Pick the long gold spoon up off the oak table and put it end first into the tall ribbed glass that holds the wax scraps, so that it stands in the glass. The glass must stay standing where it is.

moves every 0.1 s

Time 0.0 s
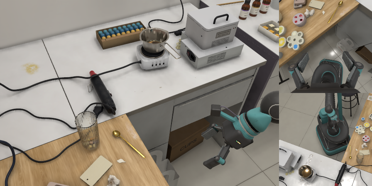C545 R548662356438578498514514598096e653651299

R500500500500500500460
R498500501502497500460
R494500501506493499460
R490500502509489499500
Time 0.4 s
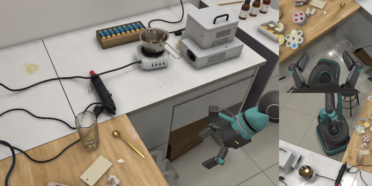C545 R546662356438579498509510599095e652651301

R488501503510487499500
R487501503511486498460
R487500503512486498460
R486499503512486498473
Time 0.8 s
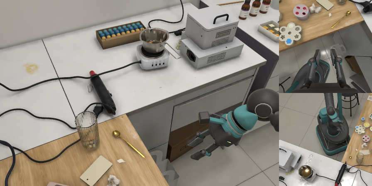C545 R540662358441581499486491599022e650648307

R486499503512486498500
R486500503512485498500
R486500503512486498500
R486499504512486497500
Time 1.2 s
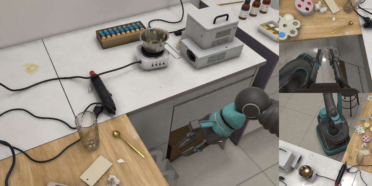C545 R535662359444583501467477592020e647645313

R486499504513486497500
R486500504513486497500
R486499503512486497500
R486499503512486497500
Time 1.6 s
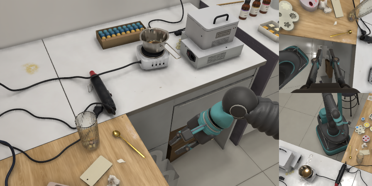C545 R528662360448585506445461574020e642643319

R486499503512486497500
R486500503512487497500
R486500504512487496500
R487500503513486496500
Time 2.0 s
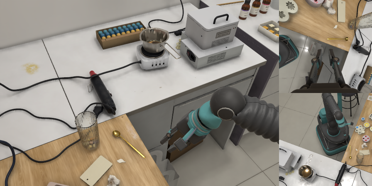C545 R522662362451586511430453553020e637641323

R487501503512486496500
R487501503512486496500
R487501503512487496500
R488501503512487496500
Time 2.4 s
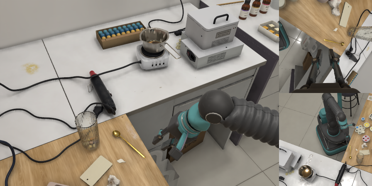C545 R516662363453587517418450528020e632640326

R488501503512486495500
R488502503512486495500
R488503503512487495500
R489503503512487495500
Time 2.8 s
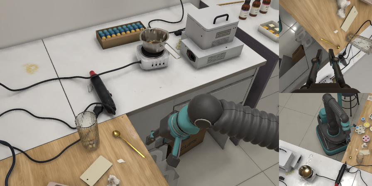C545 R511663364456587524411454502020e627639328

R489503503512486495500
R491503502512486495500
R491505502511486495500
R491506502511486494500
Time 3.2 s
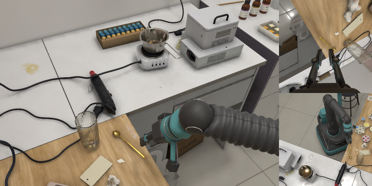C545 R507665365457585529410463475020e624639330

R492506502511486494500
R493507502511486494500
R493507502511486494500
R494508502511486494500
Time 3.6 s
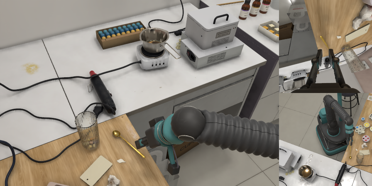C545 R503668366458584535415478451020e621639330

R495509501511486495500
R496510501511485494500
R497511501510485494500
R498511500508488495500
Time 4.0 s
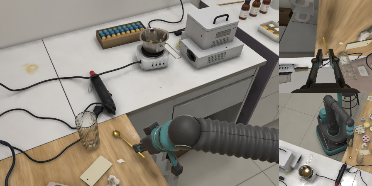C545 R502673367457582538427494432020e621639331

R500509500507491496500
R500505500504494497500
R500502500
hold
R500500500500500500500
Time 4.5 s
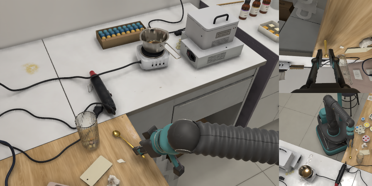C545 R502675367457581539432500427020e622639331

hold
R500501500
R500503500
R500504500
R500504499
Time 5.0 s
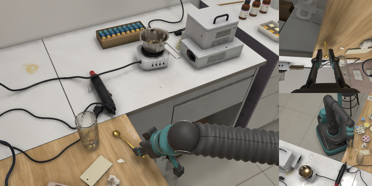C545 R502676367457581539432500427020e622639331

R500504499
R500505500
R500505500
R500504500
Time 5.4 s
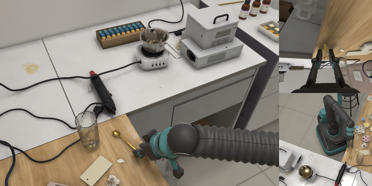C545 R502678366457581539432500427020e622639331

R500504500
R500505500
R500505500
R500504500
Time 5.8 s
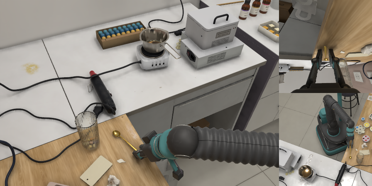C545 R502679366457581539432500427019e622639331

R500505500
R500500500
hold
hold
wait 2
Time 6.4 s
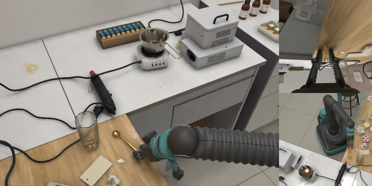C545 R502679366457581539432500427020e622639331

hold
R500501500
R500501500500500500481
hold
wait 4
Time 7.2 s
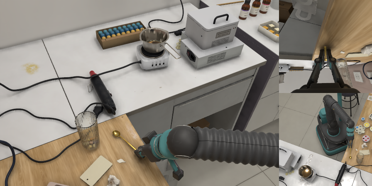C545 R502680366457581540432500427006e622639331

hold
hold
R500491500496503502500
R499481501491506503500
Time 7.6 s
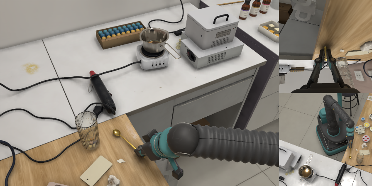C545 R502678366457582538431498428005e622639331

R499472501488508504500
R498469501486510505500
R498468501485510505500
R497469502485510504500
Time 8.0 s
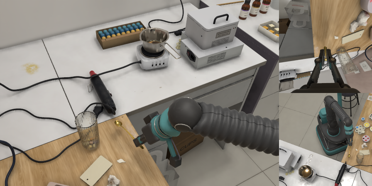C545 R501664367456586525422477442005e618639331

R496470502485509505500
R496471502485509505500
R495472503485509504500
R495472503485509504500
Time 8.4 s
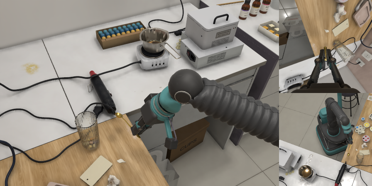C545 R499653367454588514417463458005e611639333

R494473503484509504500
R493474503484510504500
R492476503485509504500
R493476503485509504500
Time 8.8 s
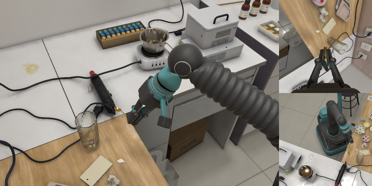C545 R496640369449586498415449483005e603639336

R492477503484509504500
R492478503484509504500
R491480503484509504500
R491480503484509504500
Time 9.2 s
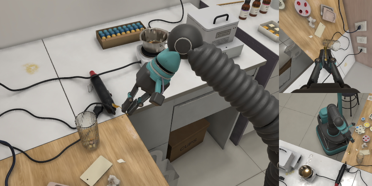C545 R493630370443581486418444508005e595641342

R490481504484509503500
R490482503484509503500
R489484503484509503500
R489485503484509503500
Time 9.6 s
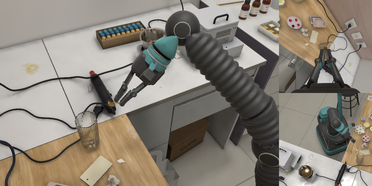C545 R488623371437574475423446533005e587643348

R488487504484509503500
R488487504484509503500
R488488504484509503500
R488490504484509502500
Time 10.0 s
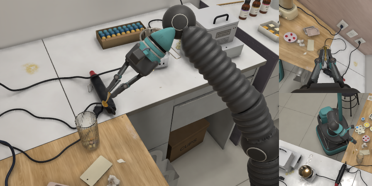C545 R483617373431565467431454555005e582646353

R487492503485509502500
R486494503485509502500
R487496503484509502500
R486497504484510502500
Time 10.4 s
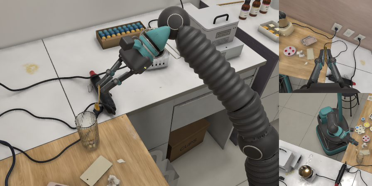C545 R477615374425555463441468574005e581647355

R486499504484510502500
R486501504485509502500
R489502503488508501500
R492502502491506500500
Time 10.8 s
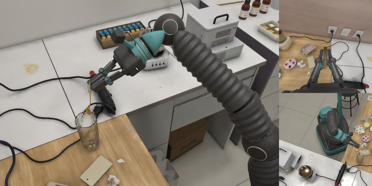C545 R472616376419546463451483586005e583646353

R496501500
R498500500499501501500
hold
hold
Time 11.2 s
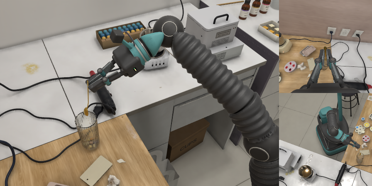C545 R471616376418544463453485587005e584645353

R497511501500501494500
R493523501500503489500
R487533501501504486500
R485538499501504485500
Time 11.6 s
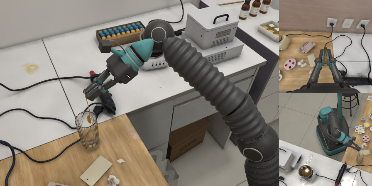C545 R467626376425557467455492589005e580647353

R483544499501504485500
R486544499501504486500
R491538500500503490500
R495529500500501495500
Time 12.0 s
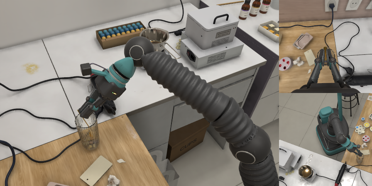C545 R462644376434570471458499591005e575649353

R499519500
R500513500500500499500
R501506500
hold
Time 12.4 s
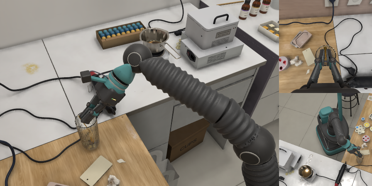C545 R461649376435570471458500591005e577648352

hold
hold
R500500500500500500510
R500500500500500500509
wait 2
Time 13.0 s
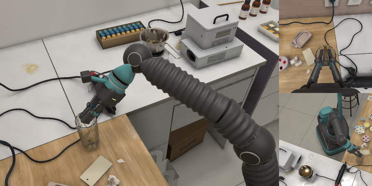C545 R462649376435570471458500591011e577648352

hold
hold
R500498500
R502492501
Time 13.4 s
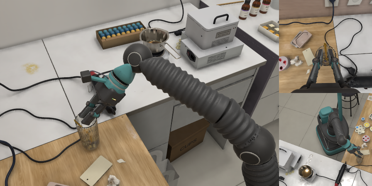C545 R462648376435570471458500591015e577648352

R505484503500500500540
R512474506500500500540
R519467509500500500540
R526464511500500500540
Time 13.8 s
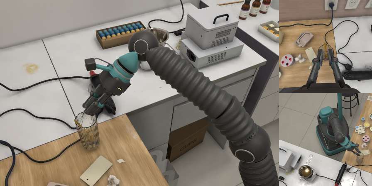C545 R467638378435570471458499591016e575649355

R529467512500500500540
R525475511500500500540
R518483508500500500540
R509493504500500500531
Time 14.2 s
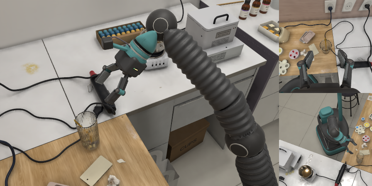C545 R477627383435570471459499591082e573651359

R504498502
R500500500
hold
hold
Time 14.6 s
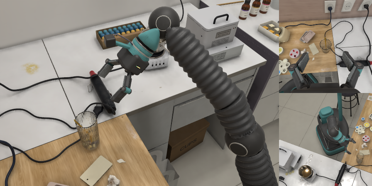C545 R478626383435570471459499591096e574651360

hold
hold
hold
hold
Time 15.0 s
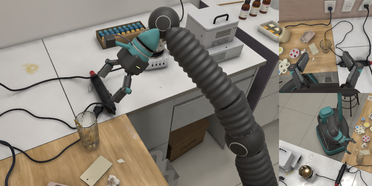C545 R478626383435570471459499591096e574651360

hold
hold
hold
hold
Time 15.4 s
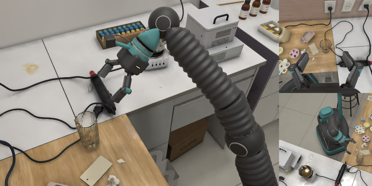C545 R478626383435570471459499591096e574651360

done
